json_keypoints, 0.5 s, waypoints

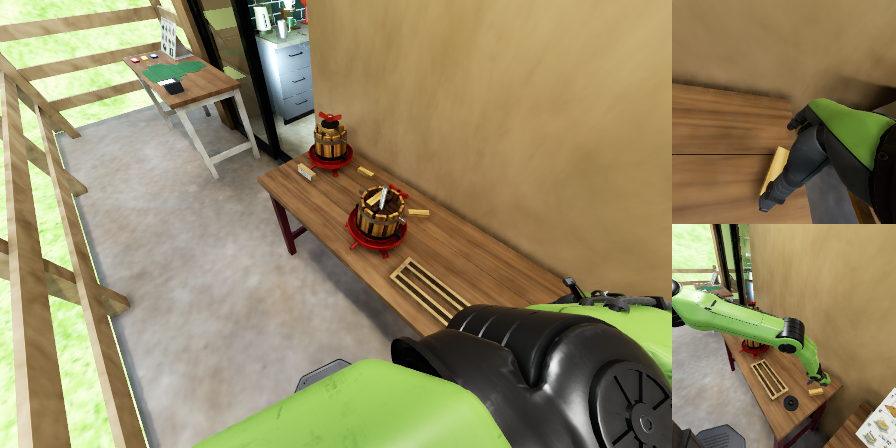R 63 -739 97, 23 5 -97, -8 -99 -8, 71, tips 15 -12 123, 15 106 124, 6 43 74, -10 40 66. Base. Head -23 53. Camera 117 -30 806, 56 -24 -79, -39 -92 0
{"arm": {"points": [35.0, -745.9, 213.4, 66.7, -694.1, 100.3, 59.4, -784.7, 93.5], "thumb": [15.3, -11.8, 123.1], "index": [15.1, 105.6, 123.7], "middle": [6.0, 43.2, 73.9], "ring": [-9.8, 40.4, 65.6]}, "base": [0.0, 0.0, 0.000], "head": [-0.400, 0.919]}

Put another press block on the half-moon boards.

{"arm": {"points": [23.2, -735.7, 156.6, 61.1, -692.2, 42.0, 53.6, -783.0, 41.2], "thumb": [15.3, -11.4, 123.4], "index": [15.8, 105.2, 124.0], "middle": [6.1, 43.7, 73.4], "ring": [-9.8, 40.4, 65.7]}, "head": [-0.399, 0.920]}
